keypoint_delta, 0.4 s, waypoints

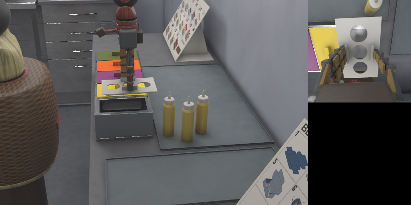R -77 555 1197, 1 100 0, 14 -1 -99, 71. Base. Camera 749, 0 47 88, 100 -1 0

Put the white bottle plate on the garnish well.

R479540500500500495498500506 B500500500
